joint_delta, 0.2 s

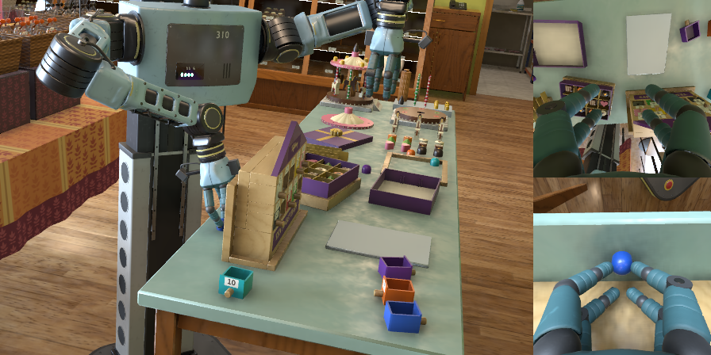R joints 89 34 -118 129 -128 58 153, 351 -36 30, 24 24 -94, -70 72 0, 19, tips 19 -18 131, 19 18 131, -19 13 129, -19 -11 129. L joints 134 62 -112 107 -66 101 -6, 423 279 318, 0 0 -100, 64 -77 0, 54, tips 19 36 131, 19 -35 131, -19 -35 131, -19 36 131. Torso joints 734. Base. Camera 1533 -707 582, -80 51 -32, 51 85 9

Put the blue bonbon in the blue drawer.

R508504506506512505496485t500504499i500493498m500500500r500500500 L500500500500500500500499i500500500m500499500r500500500 B500500500
